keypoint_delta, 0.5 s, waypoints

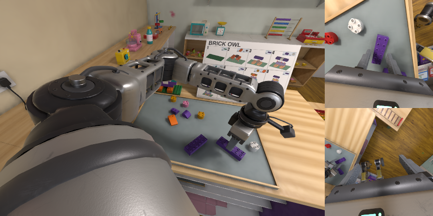R 505 114 -47, 0 100 0, 50 0 -87, 110. L 254 401 248, 0 100 0, -76 0 -65, 44. Base. Head 60 43. Camera 454, 0 68 73, 100 0 0

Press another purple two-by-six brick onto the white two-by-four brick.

R500500500 L499513500502500499502499499 B500500500
